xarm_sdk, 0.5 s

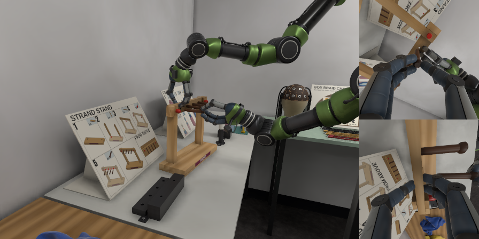R 651 60 268, 0 0 -100, -99 17 0, 10, tips 0 -14 144, 12 13 146, -12 13 146. L 535 81 251, 98 -18 -4, 12 48 87, 6, tips 0 11 144, 12 -12 146, -12 -11 146. Base. Camera 328 928 442, 33 -91 -25, -94 -35 3
right.set_servo_cartesian([650.9, 60.1, 268.2, 179.8, 0.2, -99.8])
right.set_gripper_position(66)
right.move_thumb(0.0, -14.2, 144.1)
right.move_index(11.5, 12.8, 145.7)
right.move_middle(-11.5, 12.6, 146.1)
left.set_servo_cartesian([535.4, 80.5, 251.2, 92.5, 29.6, 80.8])
left.set_gripper_position(41)
left.move_thumb(0.0, 11.3, 144.3)
left.move_index(11.5, -12.5, 146.1)
left.move_middle(-11.5, -11.4, 145.9)
base.move(0.0, 0.0, 0.0)

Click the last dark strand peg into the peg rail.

right.set_servo_cartesian([650.7, 60.3, 267.4, 179.9, 0.2, -99.8])
right.set_gripper_position(0)
right.move_thumb(0.0, 7.9, 133.1)
right.move_index(11.5, -4.6, 137.5)
right.move_middle(-11.5, -8.2, 136.3)
left.set_servo_cartesian([547.1, 78.7, 251.1, 88.7, 29.7, 80.0])
left.set_gripper_position(0)
left.move_thumb(0.0, -1.8, 138.3)
left.move_index(11.5, 0.5, 141.1)
left.move_middle(-11.5, -0.2, 141.7)
